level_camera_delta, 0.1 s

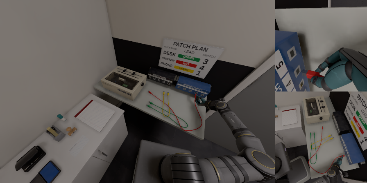R 502 619 493, -26 1 96, -6 100 -3, 1, tips 14 29 104, 15 48 105, 5 38 52. Base. Camera 694, 0 74 67, 100 0 0

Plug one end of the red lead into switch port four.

R502500505500500502499t503514495i501486494m500500500 B500500500
